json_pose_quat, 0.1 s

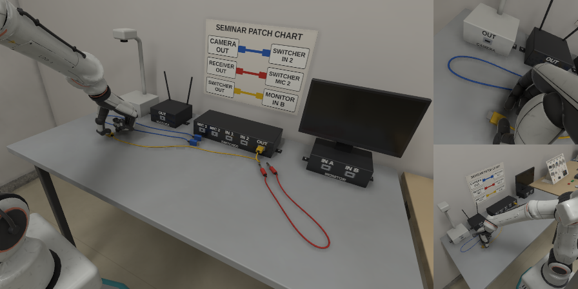R 510 266 8, -14 21 -97, 99 -5 -15, 7, tips 25 46 154, 25 87 157, 9 62 101, -14 57 93, -31 57 81. Base. Camera 41 -487 467, 73 45 -51, 56 -83 6
{"arm": {"position": [0.510, 0.266, 0.008], "rotation": [0.126, -0.725, -0.677, -0.022], "gripper": 0.007, "thumb": [0.025, 0.046, 0.154], "index": [0.025, 0.087, 0.157], "middle": [0.009, 0.062, 0.101], "ring": [-0.014, 0.057, 0.093], "little": [-0.031, 0.057, 0.081]}, "base": [0.000, 0.000, 0.000]}

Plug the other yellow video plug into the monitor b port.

{"arm": {"position": [0.509, 0.267, 0.006], "rotation": [0.176, -0.721, -0.669, 0.024], "gripper": 0.008, "thumb": [0.025, 0.046, 0.155], "index": [0.026, 0.087, 0.157], "middle": [0.009, 0.062, 0.104], "ring": [-0.014, 0.057, 0.094], "little": [-0.031, 0.057, 0.083]}}
